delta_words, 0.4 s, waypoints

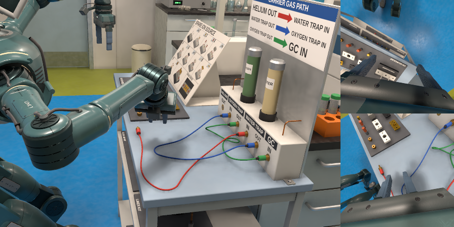R -14 428 915, 7 79 61, 99 -1 -11, 31. L -251 323 1377, 0 100 0, -49 0 87, 110. Base. Camera 512, 2 41 91, 100 -5 0

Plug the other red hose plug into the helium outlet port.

R left 54 down 22 away 15 ccw 16 L right 0 B500500500
